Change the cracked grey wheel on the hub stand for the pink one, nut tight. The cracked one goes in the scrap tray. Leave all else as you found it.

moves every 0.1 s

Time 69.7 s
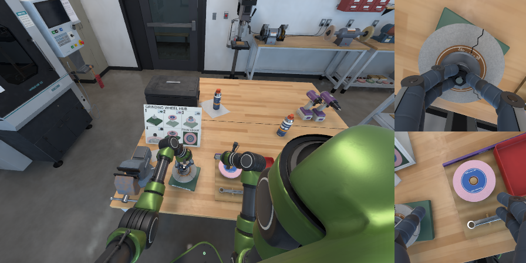C548 R540673350507589545595508469104t500439646i512560647m488560647e538658242 L481699357495600499599505515012t500516644i512489645m488486646e454639269

L500500498501430499500
Rt500512501i500490501m500490501 L500500498501430499500
Rt500505500i500495500m500495500 L501500498501434499500t500478489m500517492
Ri500496500m500496500 L502500498501456499500t500484493i500509496m500512495
Rt500502499i500497499m500497499 L502500499501484499500t500495498i500499499m500502498
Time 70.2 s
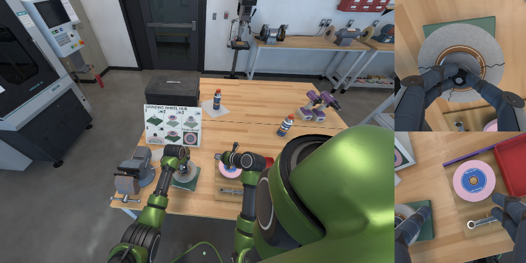C548 R540673351507589545595508469089t500448646i512553647m488553647e539658242 L480699358498600496543505590012t500516644i512488645m488486646e456646260

Ri500496500m500496500 L503500498501519500500t500504501i500493501m500496500
Rt500505500i500496500m500496500 L503500498500545500500t500505501i500492501m500495500
Rt500502500i500498500m500498500 L502500497500562500500t500506502i500491502m500495501
Rt500509500i500493500m500493500 L500499498501568499500t500505501i500495501m500495501
Rt500503500i500497500m500497500 L500499498501569499500t500502500i500496501m500496501
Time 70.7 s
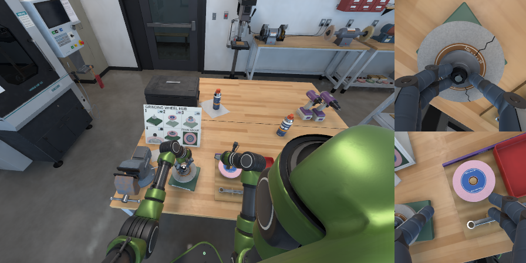C548 R539673351507589545595508469076t500454645i512547647m488547647e538658242 L481700357495600498592505539024t500522646i512480646m488481646e454643265

Rt500505497i500495500m500495500 L499499498500569499500t500499500
Rt500502498i500498499m500498499 L500499498500570499500i500500501
Rt500508499i500494500m500494500 L500499498499570499500t500496500i500504500m500502501
Rt500502496i500497497m500497497 L500499497499570499500t500500499i500505500m500505500
Rt500502499i500497500m500497500 L500499496499565500500t500501500i500506500
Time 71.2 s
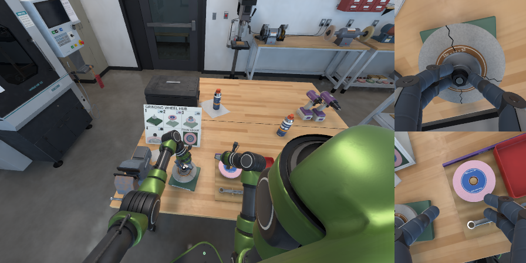C548 R540673350507589545595508469064t500461643i512542646m488542646e538658241 L481700357496600503586505449022t500520646i512482647m488480647e456628280

Rt500508498i500492499m500492499 L500499496499543499500t500501500i500506500m500506500
Rt500502493i500497493m500497493 L500499497500515499500i500503500m500501500
Rt500501493i500498493m500498493 L500499498500480500500t500491497i500508497m500509497
Rt500499494i500497489m500497489 L500499498500453501500t500481492i500515493m500515493
Rt500502493i500498493m500498493 L500499498500437500500t500476489i500520491m500521491
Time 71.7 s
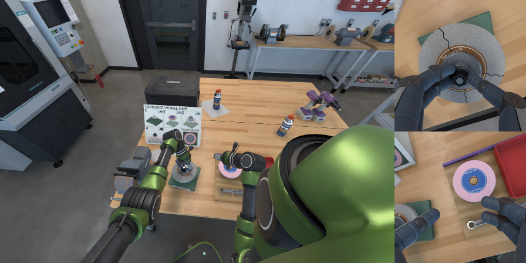C548 R539673350507589545595508469054t500464635i512535636m488535636e538658241 L481700357496600502584505445019t500519644i512484647m488482647e457625282

Rt500504494i500497493m500497493 L500499498500431499500
Rt500504496i500496496m500496496 L500499498501430499500i500520491
Rt500504498i500496497m500496497 L500499498500429499500
Rt500501500i500499500m500499500 L501499498500429499500
Rt500506497i500496498m500496498 L501499498501429499500
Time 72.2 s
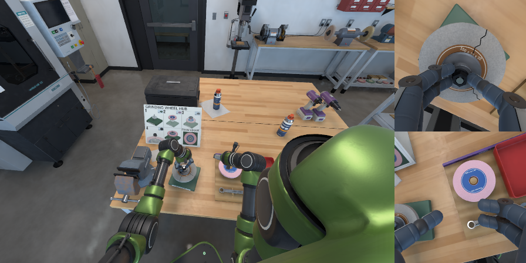C548 R540673350507589545595508469045t500469630i512531631m488531631e538658241 L480700357495600497590505544019t500518644i512484647m488482647e454641267

Rt500502500i500498500m500498500 L501499498501429499500
Rt500505498i500496498m500496498 L501499499501433499500m500521491
Rt500499501i500500501m500500501 L502498499502455499500t500483493i500514493m500516493
Ri500499500m500499500 L503498499502484499500t500494498i500505497m500506497
Ri500500501m500500501 L503499499501519500500t500501501i500498499m500500499
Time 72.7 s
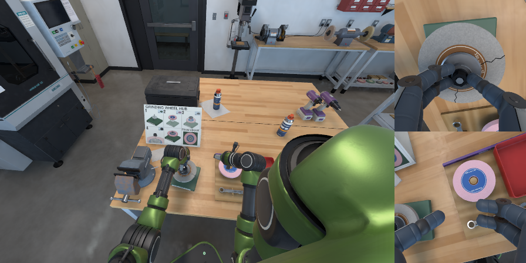C548 R540673351507589545595508469040t500471629i512528631m488528631e539658242 L480700357498600496544505589019t500518644i512483647m488481647e456646259

L503498499500545500500t500502501i500497499m500499499
L503499498500561499500t500503502i500497500
L501499498500567499500
L501499499501569499500t500503501
L500499499501570499500
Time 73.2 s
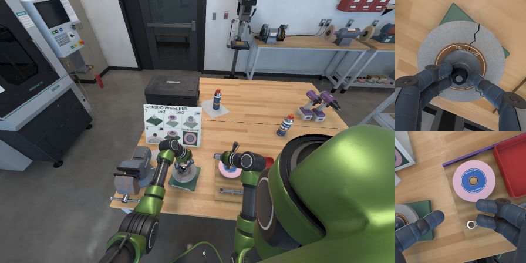C548 R540673351507589545595508469040t500471629i512528631m488528631e538658242 L481700357495600498595506530024t500521646i512480647m488481646e454641267

L500499498500570499500
L500498498500570499500t500499500i500504500m500503500
L500498498500569499500i500505500m500504500
L500498498499565499500i500505500m500499500
L500498497499543500500t500497499i500501500m500501500
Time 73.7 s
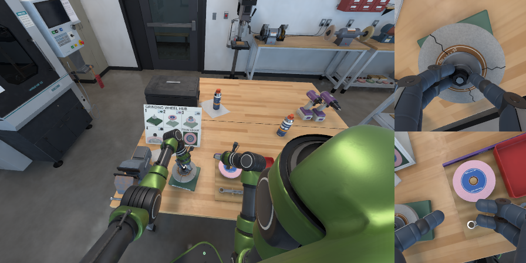C548 R540673350507589545595508469040t500471629i512528631m488528631e538658242 L481700357497600504568505427022t500522646i512484647m488481647e457625283

L500498497499515500500t500488496i500507497m500507497
L499499497500480500500t500480492i500513494m500514495
L499499498500454500500t500484493
L499499498501437500500t500490496i500507497m500508498
L499499499500431500500i500506498
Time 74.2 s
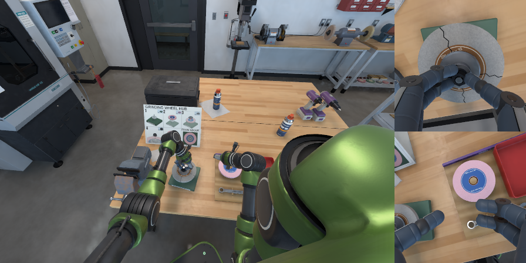C548 R539673350507589545595508469040t500471629i512528631m488528631e538658241 L481699357495600502589505454011t500514643i512488645m488485645e455630279

L499499499500430499500t500491496m500508497
L500499499500430499500t500488495i500509497m500511496
L500499498501430499500
L500499498501429499500t500486495i500509497m500512496
L500499498501429499500t500486494i500510496
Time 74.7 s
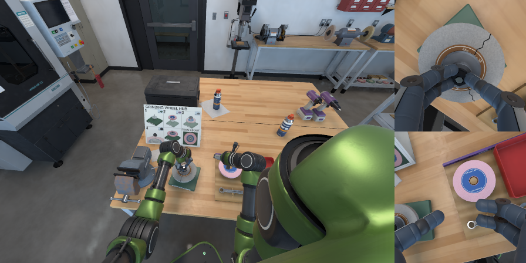C548 R540673350507589545595508469040t500471629i512528631m488528631e538658241 L480699357496600496578506562010t500514644i512489645m488485645e455643264

L501499498501434499500t500489496i500508497m500509497
L501499499502456499500t500496498i500503499m500503499
L502499499502484499500t500501500i500499500m500499500
L502500498501519499500t500502500i500498500m500498500
L502500498500546500500
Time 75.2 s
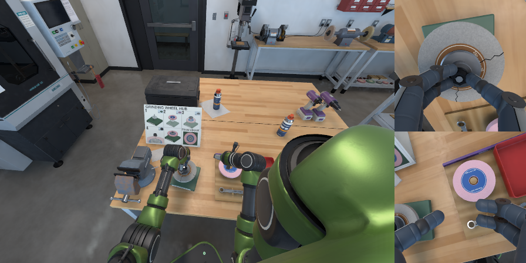C548 R540673351507589545595508469040t500471629i512528631m488528631e538658242 L481699358497600496554505584014t500517644i512487645m488484646e456646260

L502499498500562500500
L501499498501568499500
L501498498501569499500
L500498499501569499500
L500498498500569499500i500502499
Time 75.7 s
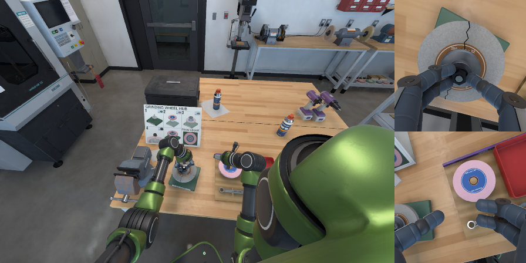C548 R540673351507589545595508469040t500471629i512528631m488528631e539658242 L481700357495600500600505499016t500517644i512485646m488483646e454639270

L500499498500569499500t500503502i500502501m500502501
L500499498500570499500t500504502i500502501m500503501
L500498498499566499500i500502501
L500498497499546500500i500499500m500504500
L500499497499524500500t500491497i500505498m500505498
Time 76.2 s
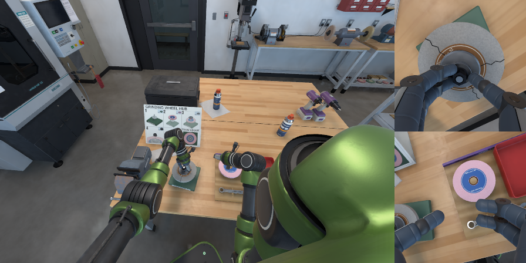C548 R540673350507589545595508469040t500471629i512528631m488528631e538658241 L481699357498600503561504421018t500521646i512486646m488486647e458621285

Lt500481492i500512495m500512495
L500499498t500475488i500518492m500518492
Li500518492m500517492
Lt500483493m500516493
Lt500484493i500517493m500515493
Lt500483492i500518492m500516492
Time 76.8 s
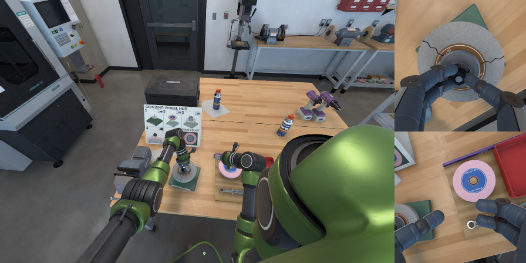C548 R540673350507589545595508469040t500471629i512528631m488528631e538658241 L481700356497600503558504419009t500514643i512488646m488487646e459620286

L500498499500498500500t500481491i500519491m500518492
L500499499500496500500
L500499499501482500500
L500499500501461500500
L500499500501443500500
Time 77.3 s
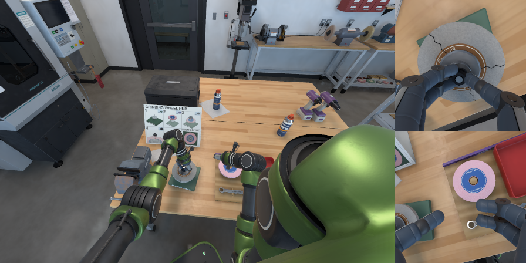C548 R540673350507589545595508469040t500471629i512528631m488528631e538658242 L481700357496600503578505438009t500514643i512488646m488487646e457625283

L500499500500434499500
L500499500500431499500
L500499500500430499500
L500499500501430499500
L500499500501430499500
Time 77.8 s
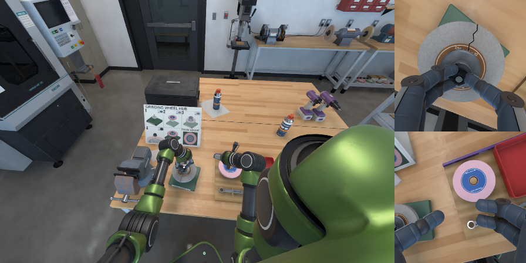C548 R540673351507589545595508469040t500471629i512528631m488528631e538658242 L481700357495600498593505536009t500514643i512488646m488488646e454640268

L500499500501431499500
L499499500501431499500
L500499500501445499500t500491496i500510496m500509496
L500499499501470499500t500499500i500500501m500500501
L501499499501503500500t500502500i500498500m500499500
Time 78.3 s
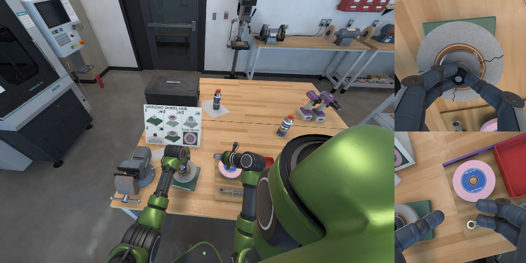C548 R540673351507589545595508469040t500471629i512528631m488528631e538658242 L480699358498600496542504591011t500514643i512487646m488486647e456646259

L501499498500534500500t500503500i500497500m500498500
L501500498499555500500m500498499
L500500498500566500500
L500499498500569499500
L500499497500570499500
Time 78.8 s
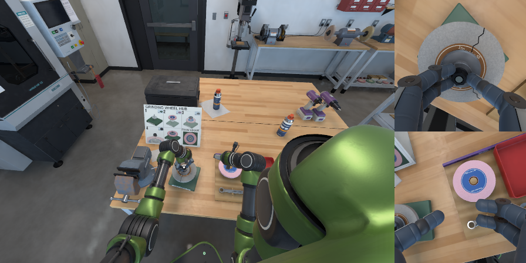C548 R540673351507589545595508469040t500471629i512528631m488528631e538658242 L481700357495600499595505530016t500517643i512485646m488484646e454642265

L500499498500570499500
L501499498500570499500
L500499498500569499500t500505502i500504501m500503501
L500499497499569499500
L500498496499555499500m500503501
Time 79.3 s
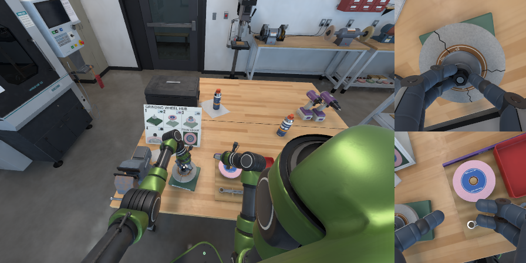C548 R540673351507589545595508469040t500471629i512528631m488528631e538658242 L481699357497600504574505433018t500521645i512487647m488486647e456627281

L500499496499531499500t500497499i500502499m500502499
L500500497500497500500t500486495i500509496m500509496
L500500499500465500500t500477490i500516492m500516492
L501499499500444500500t500479490i500517492m500518492
L500498499500434500500t500481491i500517492
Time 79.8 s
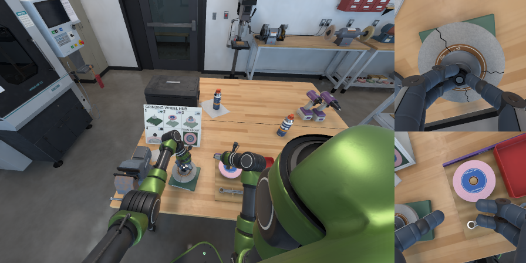C548 R540673350507589545595508469040t500471629i512528631m488528631e538658241 L481700357496600502589505454009t500515643i512490645m488488645e456628280

L500498499500431500500
L501498499500430499500t500482492
L501498499501430499500
L500498499501430499500
L500498499501430499500
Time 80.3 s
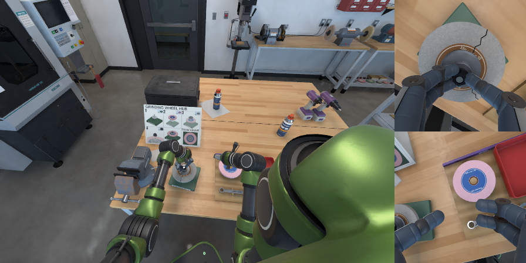C548 R540673350507589545595508469040t500471629i512528631m488528631e539658241 L481699357496600496584506554009t500515643i512490646m488488646e454642265

L500498499501430499500
L501498500502444500500t500491497i500509497m500509497
L501498500502469500500t500499500i500499500m500499500
L501498499502503500500t500502500i500499500m500499500
L501499499501534500500t500502500i500498500m500498500
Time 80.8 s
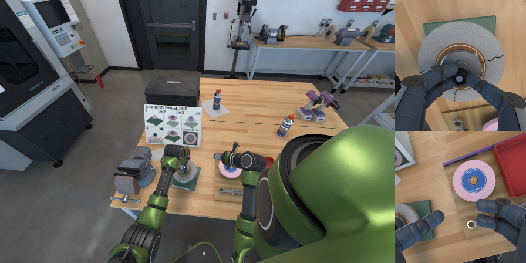C548 R540673351507589545595508469040t500471629i512528631m488528631e538658242 L481699357498600496548505587012t500517643i512488646m488487646e456646259

L501499498500556500500
L501499499500566500500
L501499499501569499500
L500499499501569499500i500501499
L500499498501569499500
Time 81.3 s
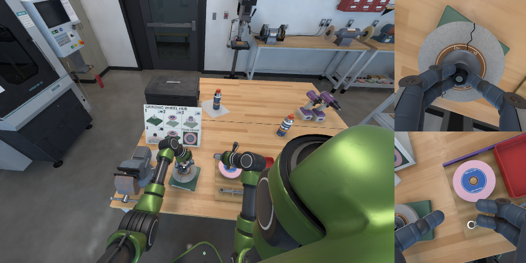C548 R540673351507589545595508469040t500471629i512528631m488528631e538658242 L481699357495600499598505519015t500518643i512485646m488486646e454640268

L500499498500569499500
L500499498500570499500t500497502i500499500m500499500
L500498498499570500500t500500501i500502500m500503500
L500498497499556500500t500491497i500509497m500510497
L500498497499530500500t500485493i500513495m500514495
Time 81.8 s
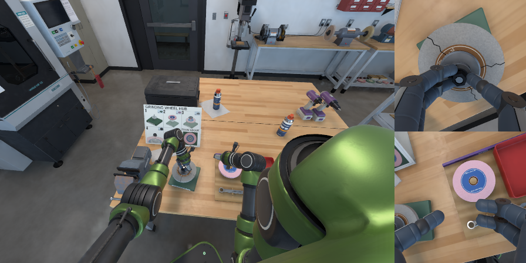C548 R540673350507589545595508469040t500471629i512528631m488528631e538658241 L481699357497600503564505424011t500516644i512488645m488487646e457623284

L499499498500497500500
L500499499500465500500t500485494i500513495m500515494
L500499499501444500500t500485493i500513495m500515494
L500498499501434500500t500486494i500511496m500513495
L500498499500431499500t500487495i500510496m500512496
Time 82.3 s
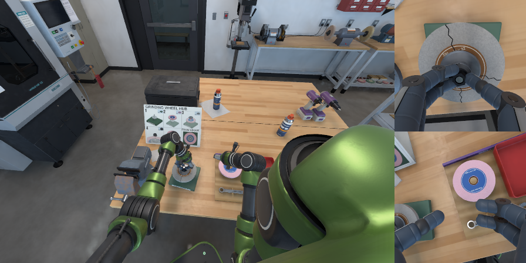C548 R540672350507589545595508469040t500471629i512528631m488528631e538658242 L481699357495600502593506464009t500515643i512489646m488488646e455632277

L500499499500430499500t500485494i500512495m500514495
L500499499500430499500t500483492i500514493m500516493
L500499499501431499500t500481491i500516493m500518492
L500499499501431499500t500480490i500517492
L500499499501431500500m500518492
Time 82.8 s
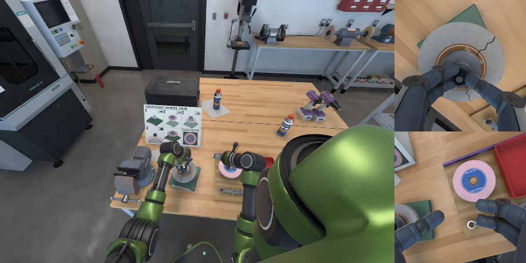C548 R540673350507589545595508469040t500471629i512528631m488528631e539658242 L480699357497600496571505570009t500515643i512490646m488488646e455644263

L501498499502444500500t500490496i500509497m500509497
L501498500502469500500t500499500i500499500m500499500
L501499499502503500500t500502500i500498500m500498500
L502499498501535500500t500503500i500497500m500497500
L501500498500556500500
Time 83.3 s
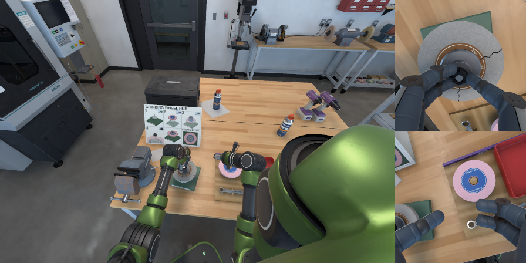C548 R540673351507589545595508469040t500471629i512528631m488528631e538658242 L481699357497600496561505579014t500517643i512486646m488485646e456646260

L501500498500566500500
L500499499500569500500
L500499498501569499500i500501499
L500498498501569499500
L500499498500569499500t500499500
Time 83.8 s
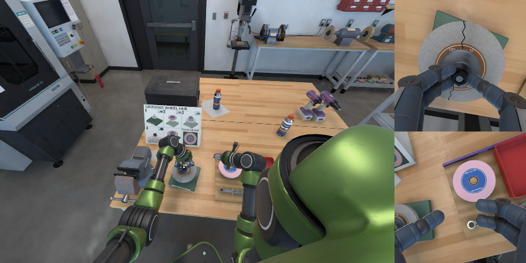C548 R540673351507589545595508469040t500471629i512528631m488528631e539658242 L481699357495600501599505488016t500518643i512485646m488484646e454637271

L500498498500570499500t500496502i500499500m500504500
L500498498499570500500t500500501i500502500m500503499
L500498497499557499500t500499500m500504499
L500498497499535499500t500497499i500505500m500504499
L499499497t500496499
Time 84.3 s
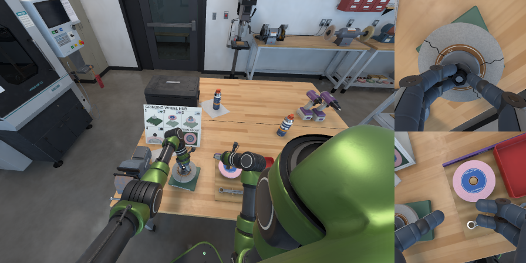C548 R539673350507589545595508469040t500471629i512528631m488528631e538658241 L481699357498600503559504420013t500517644i512487646m488486646e458621286

Lt500496499i500505499
Lt500496498i500505498m500504499
Lt500494498i500507498m500505499
L500499498500498501500t500494498m500506499
L500499498500495501500t500493498i500508497m500507498
L500499499501482500500i500508497
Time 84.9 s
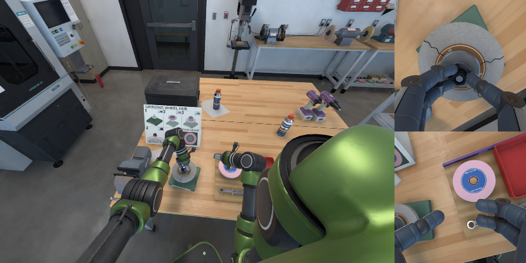C548 R540673350507589545595508469040t500471629i512528631m488528631e538658241 L481699357497600503560504420012t500516644i512488647m488487646e458620286

L500500499501461500500t500491497i500509496m500508497
L500500499501444500500
L500499499500434499500t500489496m500508497
L500499499500431499500t500488495i500510496m500509497
L501499499500430499500
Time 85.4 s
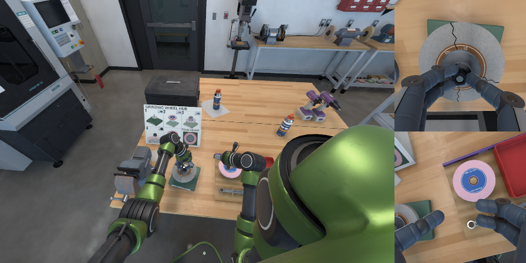C548 R540673350507589545595508469040t500471629i512528631m488528631e538658242 L481699357495600501599505484010t500516644i512489646m488488646e455635274

L500499499501430499500t500487494i500511495m500511496
L500499499501430499500
L500499499501430499500t500486494i500513495m500512495
L500499499501431500500
L500499500502445500500t500492498i500507498m500506498
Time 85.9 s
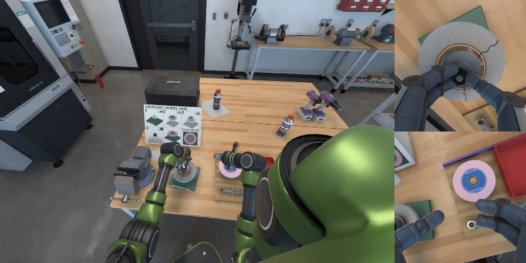C548 R540673350507589545595508469040t500471629i512528631m488528631e538658242 L480699357497600495571505571010t500515644i512489646m488488646e455645261

L501499500502470500500t500501500i500499500m500500501
L501499499502503500500t500502500i500498500m500499500
L501500498501534500500t500503500i500497500m500497500
L501500498500556501500i500498499
L501500499500566500500t500502500
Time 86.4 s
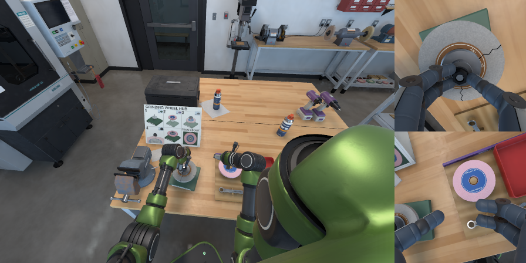C548 R540673351507589545595508469040t500471629i512528631m488528631e538658242 L481699357497600496568505573016t500518644i512485646m488486647e455645261

L501499499501569500500
L500498499501569499500
L500498498500569499500t500498500
L500498498500570499500
L500499498499570499500t500498502i500503501
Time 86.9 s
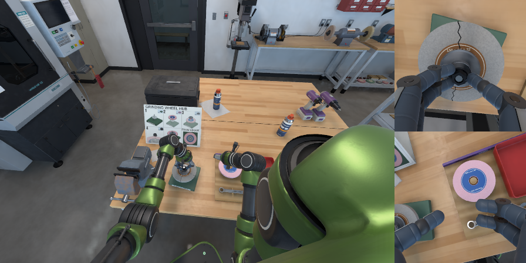C548 R540673351507589545595508469040t500471629i512528631m488528631e538658242 L481699357495600501599505489017t500518644i512484646m488484647e455634275

L499499498500570499500t500498501
L500498497499555500500t500503501i500503501
L500498496499530500500t500496498i500502499m500504499
L499499497500497500500t500495498
L499499499500466500500t500494498i500503498m500506498
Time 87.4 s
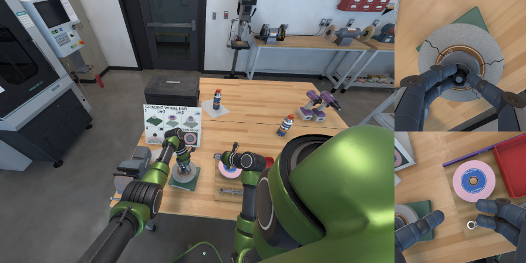C548 R539673350507589545595508469040t500471629i512528631m488528631e538658241 L481699356497600503564504423014t500517645i512487646m488485647e457622284

L499499499500444500500t500495499i500503499
L500499499500433500500t500494498i500504499m500506498
L500499499500430499500t500493498
L500499499500430499500t500492497i500504498m500506498
L500499499501430499500t500492497i500505498m500507498
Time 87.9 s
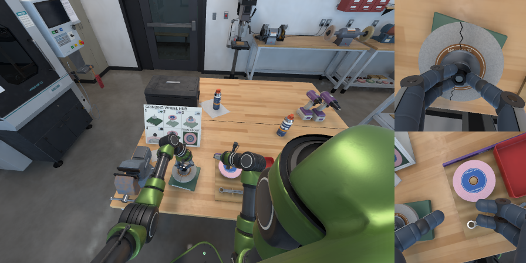C548 R540673350507589545595508469040t500471629i512528631m488528631e538658242 L481699357495600499600505504012t500516645i512488646m488486646e454637271

L500499499501429500500t500491497i500506498
L500499499501429500500
L500499499502429499500t500489496i500507497m500508497
L500499499502444499500t500495498i500504499m500504499
L501499499502469499500t500500499i500499500m500499500
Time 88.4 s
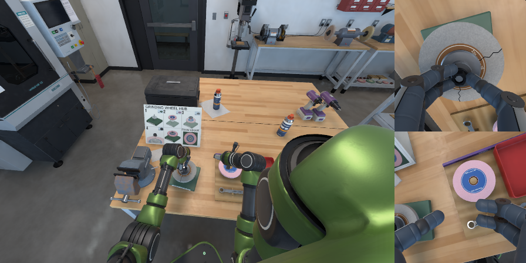C548 R540673350507589545595508469040t500471629i512528631m488528631e538658242 L480699357497600495556506583011t500516644i512488646m488487646e456646260

L501499499501502500500t500502500i500498500m500498500
L502499498501534500500t500503500i500497500m500497500
L501499498501555500500
L501499498501566499500m500498500
L500499499501569499500t500499500
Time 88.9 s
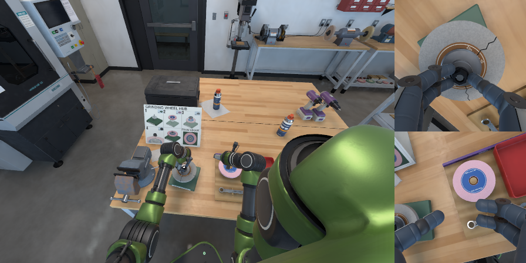C548 R540673351507589545595508469040t500471629i512528631m488528631e538658242 L481699357496600497582505557018t500519645i512484646m488484646e455644263

L500499499501569499500
L500498499500569499500
L500498498500569499500
L500498498500570499500t500502501i500504500m500504501
L500499498500570500500
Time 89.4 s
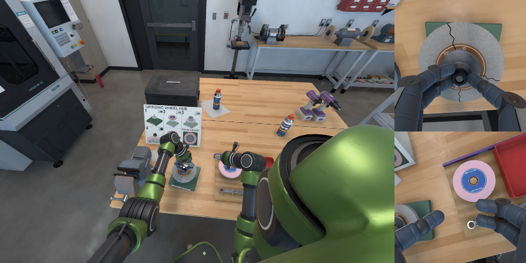C548 R540673350507589545595508469040t500471629i512528631m488528631e538658242 L481699357495600502595505468017t500518645i512484646m488483646e455631278

L500498497499555500500
L500498497499530499500t500495499i500502499m500502499
L500499498500497499500t500494498i500502499m500502498
L500499499500466500500t500493498i500504499m500504498
L500499499500444500500i500504499
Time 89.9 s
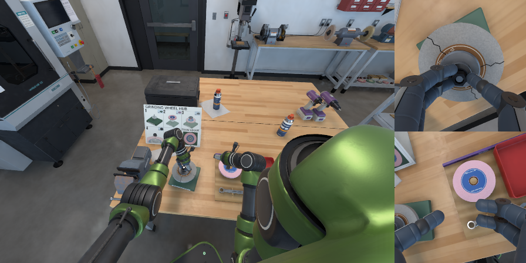C548 R540673350507589545595508469040t500471629i512528631m488528631e538658241 L481699357497600503573504431013t500517645i512488646m488486646e457624283

L500499499500433500500t500495499m500506499
L500499498500431500500t500494498m500507498
L500499498501430499500t500494498i500503499m500508497
L500499499501430499500t500493498i500505498m500509497
L500499499501430499500t500492498m500510497
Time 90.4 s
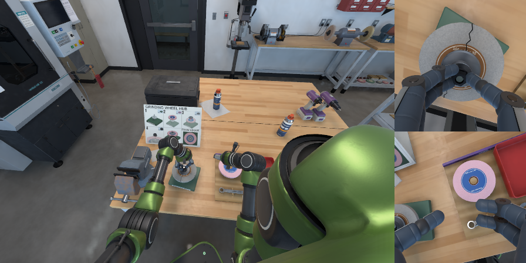C548 R540673350507589545595508469040t500471629i512528631m488528631e538658241 L481699357495600498597505525011t500516644i512489646m488486646e454640268

L501499499501430500500t500491497i500506498m500510496
L501499499501430500500t500490496i500507497m500511496
L501499499502444500500t500495498i500504499m500506498
L501499499502469500500t500501500i500499500m500499500
L502499499501503500500t500502500i500498500m500499500
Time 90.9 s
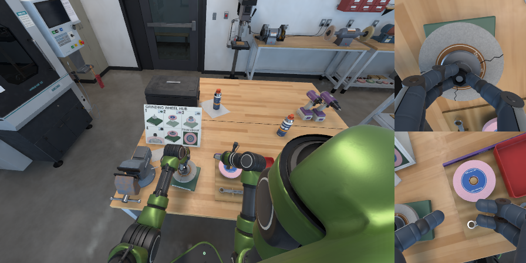C548 R540673351507589545595508469040t500471629i512528631m488528631e539658242 L480699357498600496542505591011t500516645i512489646m488486647e456646259

L502499498501534500500t500503500i500497500m500497500
L502500498500556500500t500503500i500496500m500497500
L501500498501566500500
L500499499501569499500t500502500
L500498499501569499500t500501500
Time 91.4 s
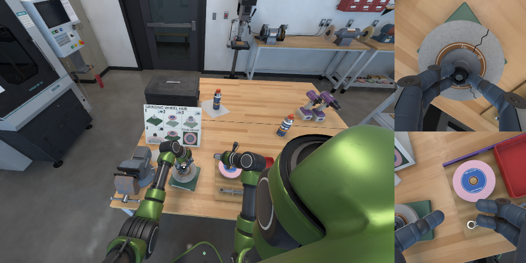C548 R540673351507589545595508469040t500471629i512528631m488528631e538658242 L481699357495600498592505539020t500520645i512484646m488482647e454642265

L500498499500569499500t500499500i500501499
L500498498500570499500t500499500i500498500m500499500
L500498498500570499500t500497501i500504501m500506500
L500498498500569500500t500497501i500503501
L500498497499557499500t500497501
